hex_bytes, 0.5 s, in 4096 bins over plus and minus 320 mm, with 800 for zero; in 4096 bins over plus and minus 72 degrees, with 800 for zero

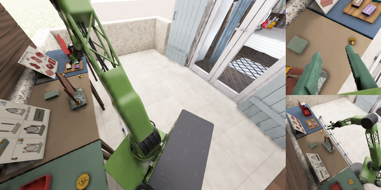R -657 487 811, -72 66 22, 29 0 96, 46. Base. Camera 758, 0 76 65, 100 0 0

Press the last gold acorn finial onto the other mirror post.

73A90AA887568078998E1800800800
